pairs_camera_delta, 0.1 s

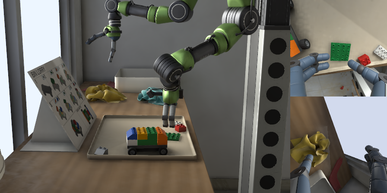R -231 -234 1968, -59 78 23, -77 -62 13, 126, tips 0 -75 146, 12 74 147, -12 74 147. L 91 100 1379, 1 95 31, 20 -31 93, 40, tips 0 29 129, 12 -28 131, -12 -28 131. Base. Camera 453, 1 -98 -22

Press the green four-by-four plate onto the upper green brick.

R: position x=+0 y=+0 z=+0 rotation rx=+0.0 ry=+0.0 rz=+0.1 index index_x=+0 index_y=+0 index_z=+0 middle middle_x=+0 middle_y=+0 middle_z=+0 | L: position x=+0 y=+5 z=+1 rotation rx=-0.1 ry=+0.0 rz=-0.2 grip=-1 thumb thumb_x=+0 thumb_y=+0 thumb_z=+0 index index_x=+0 index_y=+1 index_z=+0 middle middle_x=+0 middle_y=+0 middle_z=+0 | base forward=+0 left=+0 turn_left=+0.0
